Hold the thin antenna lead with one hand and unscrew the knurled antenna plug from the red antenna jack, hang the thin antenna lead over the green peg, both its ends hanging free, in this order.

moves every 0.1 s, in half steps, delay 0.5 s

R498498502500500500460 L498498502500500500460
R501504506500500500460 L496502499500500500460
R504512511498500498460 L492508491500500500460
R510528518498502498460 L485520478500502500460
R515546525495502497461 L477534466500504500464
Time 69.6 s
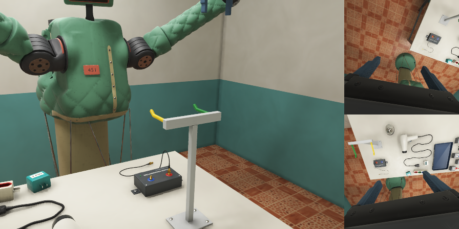C515 R448476388500600500421500439110e327441423 L542476499500600500421500439110e574441620

R521564532495502495500e512510489 L470546453500504500500
R528582545493504495500e514508489 L464556442500504500500e499492427
R531592551491504496500e520512486 L458566435498506500500e497494415
R533594552493504493500e525514483 L457568431498506500500e498500409
R534596554493504493500e531514481 L457570429498506500500e496504403
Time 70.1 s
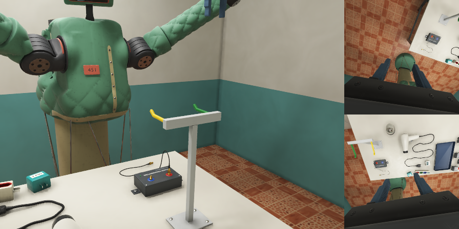C515 R450482391501600499420500439053e327442422 L539480496500600500420500439049e574441617

R534596554493504493500e539510480 L457568429498506500500e494506401
R536598556493504493500e547510480 L455570430498506500500
R536598554493504493500e553508479 L455570430498506500500
R533596552493504493500e559510480 L458570433498506498500
R534594554491504494500e567510480 L458570433
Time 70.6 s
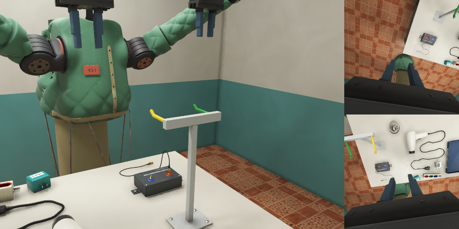C515 R459506403505599491418499442035e329445420 L529497478500600501418500443034e573439599

R536598556491504494500e580512480 L459572437498504500500
R536598554493504493500e585512478 L464570444498506500500
R536596556491504494500e585540466 L472572453
R534590556488504492500e576584450 L478574462498502500500
R536586554488504490500e576590452 L481576469500502500500
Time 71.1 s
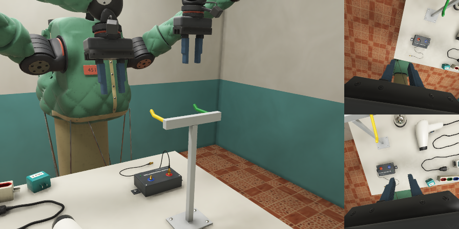C515 R468534417510598483416499446035e339446416 L517518458500600500414501448034e570440574

R534578548485502489500 L483574475500502500500
R535572552481502488500 L483576479498504500500
R537564552477502488500 L488574482e497548447
R537560552477502486500 L488572482e493544446
R534554546477502486500 L488570480e494546448
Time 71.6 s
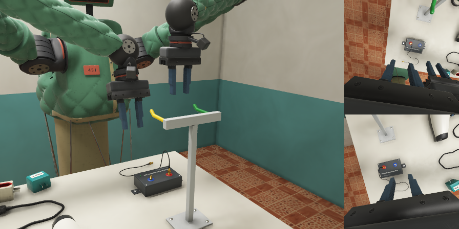C515 R478561431515595474414499449035e359454409 L509538444500600500413500451034e566447552

R526548540479502488500 L486562480500502500500e494546452
R523538532483502489500 L489550486e494540462
R517526525488500492500 L492536489e496532470
R510516518491500496500 L493522495
R504506511 L496510499
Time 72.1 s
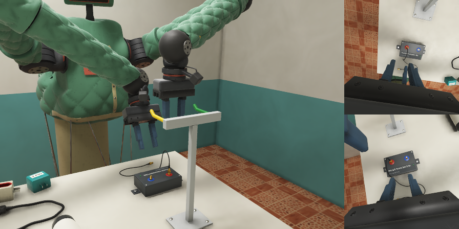C515 R489582445525585454412500452035e392467406 L504562436500600500412500453034e565458537

hold
hold
R500498500
hold
hold
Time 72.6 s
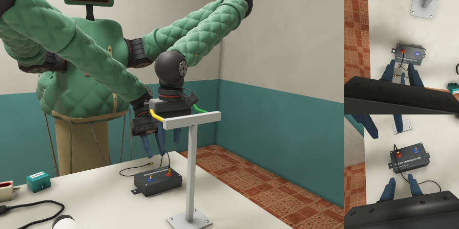C515 R493589451530578445412500452035e406472407 L503571433500600500412500453034e563463531

L499494504
hold
hold
hold
R498502500500496500491 L498506500500502500493
R500510498500490500500 L500516498500504500500
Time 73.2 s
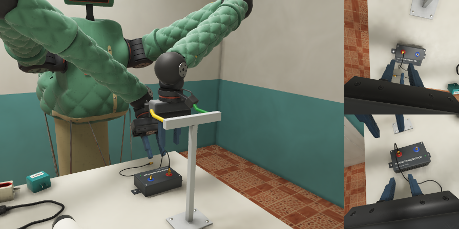C515 R493590451530578445412500452035e407473407 L503572433500600500412500453034e563464531

R499518494500480500500 L499528494500506500500
R498524492500474500500 L498538492498510500500e499536476
R500526492500474498500e463542477 L499544494498514500500e499538476
R502528491500478498500e455564468 L499542496500516500492
R504524491500486500500e464564473 L500534498500522500500
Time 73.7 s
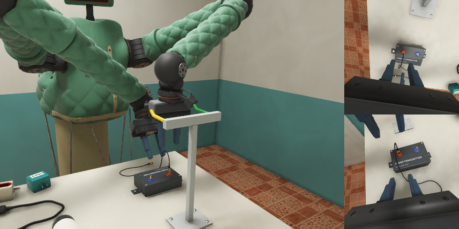C515 R493590451531578446413500450035e407473407 L502573433500600500411500454034e564464531

R506518491500492500500e478550484 L500528500500528500500
R507512494e485542489 L500526502500534500500
R506508499500500500474e490538490 L500524502498538500500
Re494526493 L501522504498546500500
L499518504500550498500
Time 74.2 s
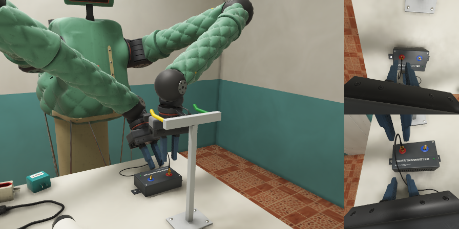C515 R494598448542578453426500433026e398482402 L502584431500600500406500466019e564471527

L498510502500542498500
L498506502500528500500
L500502502500514500500
hold
hold
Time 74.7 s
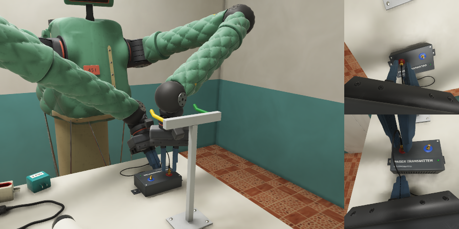C515 R495601446543578454427500432000e394491399 L503592431500600500400500503019e565478525

hold
hold
R498496502
R499494504
hold
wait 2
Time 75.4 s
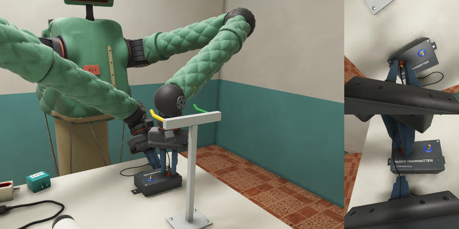C515 R495601446543578454427500432000e394491399 L502593431500600500402500521019e566481525

L500496502500534500496e501518494
L502498502500568500500
L502498502500582500500e508530498
L500498502500582500500
L500498502500580500500e505526497
L500498502500574500484
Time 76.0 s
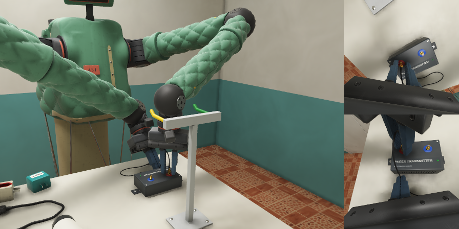C515 R495601447543578454427500432000e394491399 L502593431500600500402500521019e566481525

L500496502500546500500
L500496502500516500500
hold
L500496502498492500500
L500496502498452500500e494498493
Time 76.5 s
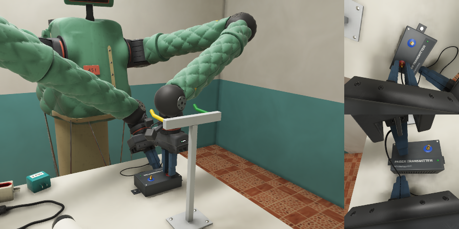C515 R495601447543578454427500432000e394491399 L503593431500600500446500584008e568486526

L500496502500410500500
L500496502500392500500e487490486
L500496502500392500500
L500496502500390500500e485488487
R500498502 L500496502500388500500
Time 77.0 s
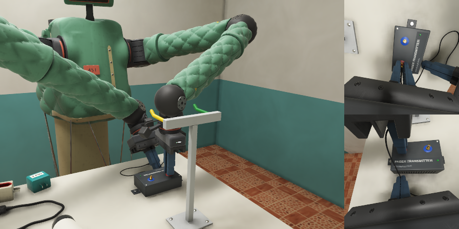C515 R495601447543578454427500432000e394491399 L503593431500600500453500588008e568485526

L500496502500392500500e485486487
L500496502500390500500
L500496502500392498500e483484485
L500496502500390498500e478480484
L498496502498390500500e478480484
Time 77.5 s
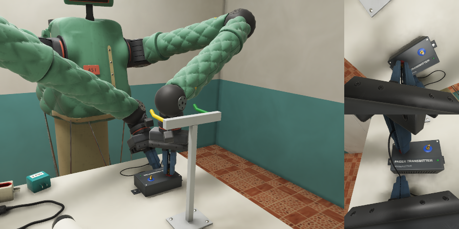C515 R495601447543578454427500432000e394491399 L503593431500600500401500516008e566481525

L498496502498388500500
L500496502500390500500e476480482
L500496502500392500500
L498496502500408500500e476482482
L500496502500448500500
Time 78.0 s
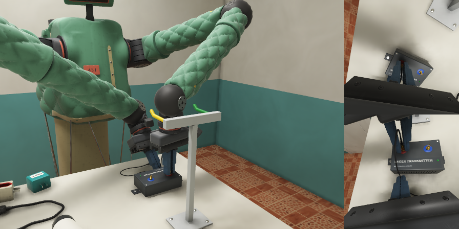C515 R495601446543578454427500432000e394491399 L503593431500600500436500424008e561473522

hold
hold
hold
L498496502498502500510
L498496502498500500508
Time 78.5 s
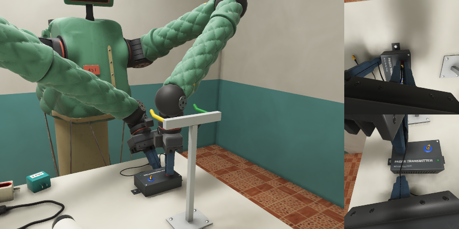C515 R495601446543578454427500432000e394491399 L503593431500600500530500405008e555464520

L500496502500500500500
L500498502
L500498502500518500500
L500498502500560500500
L501498504500594500500e527550503
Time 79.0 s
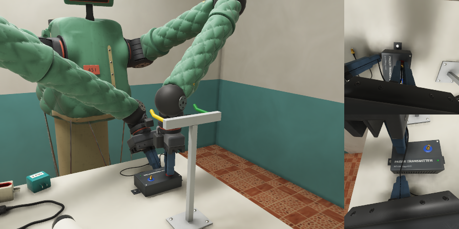C515 R495601446543578454427500432000e394491399 L503593431500600500536500407009e554463520

L501498504500606500500e523546501
L498496502500610500500
L498496502498608500500e523546503
L498498502500608500500
L500496502500608500500e516542501
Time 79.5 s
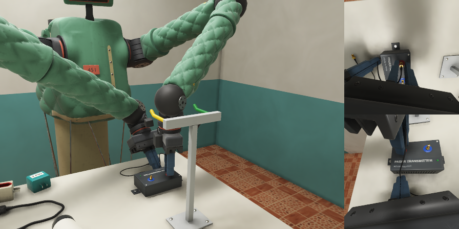C515 R495601446543578454427500432000e394491399 L503593431500600500515500401016e556466520

L501498504500610500500
L500496502500610500500e514540499
L500498502500610500500
L498498502500612500500e510536498
L501498504500610500500
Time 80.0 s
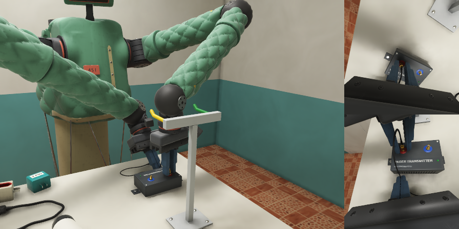C515 R495601446543578454427500432000e394491399 L503593431500600500423500436016e563475523

L498496502500610500500e507534496
L500498502500610500492e508528498
L500496502498582500500
L500498502500534500500
L500498502
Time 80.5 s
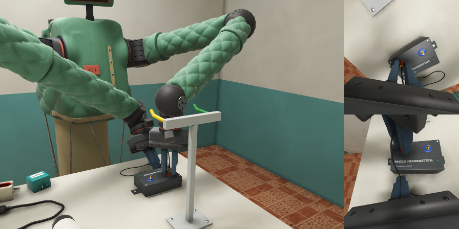C515 R495601446543578454427500432000e394491399 L503593431500600500406500535016e567482525

L500498502500500498497
hold
hold
L500498502500470500500
L500498502498426500500e492500489
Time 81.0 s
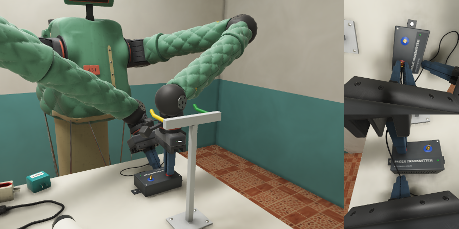C515 R495601447543578454427500432000e394491399 L503593431500600500458500591008e569486526

L500498502498398500500e490490490
L500498502500390500500
L500498502500392500500e487492486
L500498502500390500500
L500498502500388500500e485486487
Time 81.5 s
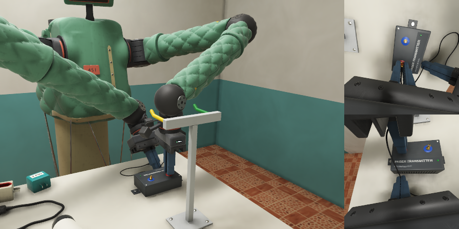C515 R495601446543578454427500432000e394491399 L503593431500600500450500587008e568486526

L500498502500388500500
L500498502500392498500e483484485
L500498502500390500500e481480486
L500498502500392500500
L500498502500392498500e478484482
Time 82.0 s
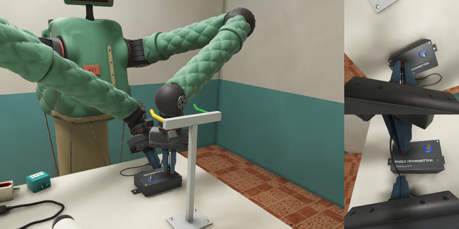C515 R495601446543578454427500432000e394491399 L503593431500600500400500505008e566481525

L500498502500390498500e476478482
L498498502498390500500e474478483
L498498502498398500508
L500498502500434500500
L500498502500474500500
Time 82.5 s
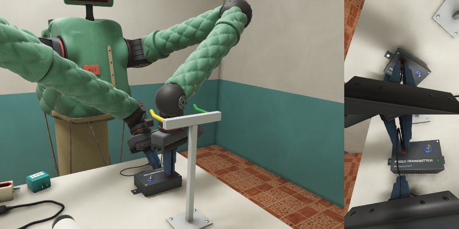C515 R495601446543578454427500432000e394491399 L503593431500600500455500411008e560471522

hold
L498496502500506498500
L498496502500544500500e509524494
L498496502500586500500
L503498504500604500500e527550503
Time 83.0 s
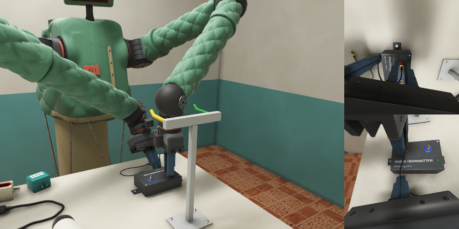C515 R495601446543578454427500432000e394491399 L503593431500600500534500406016e555465520

L503500504500606500500
L500496502500608500500e523548503
L498496502500610500500e518544500
L498496502500610500500e519542502
L499498504500610500500e516542501
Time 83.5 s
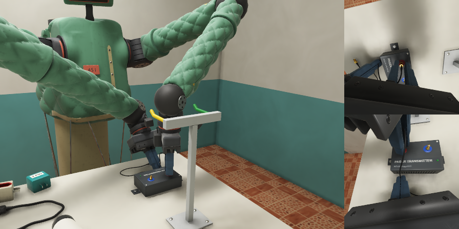C515 R495601446543578454427500432000e394491399 L503593431500600500493500400016e559469521

L500500502500610500500e514540499
L500498502500610500500
L500498502500608500500e512538500
L501498504500610500500
L498496502500610500500e507534496
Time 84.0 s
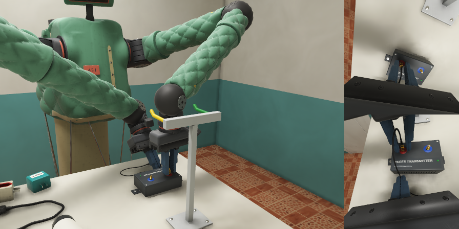C515 R495601446543578454427500432000e394491399 L503593431500600500410500456016e564477524

L498498502500610500500e508530498
L500496502500596500492
L500496502500554500500
hold
L500498502500502500497
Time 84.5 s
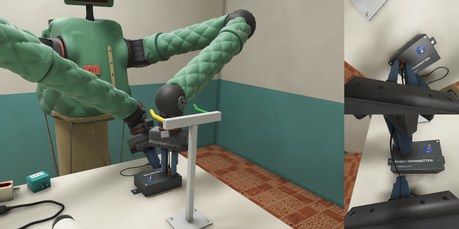C515 R495601446543578454427500432000e394491399 L503593431500600500416500555016e568484525

hold
hold
L500498502498486500500e494504491
L500498502498444500500
L500498502500406500500e489494488
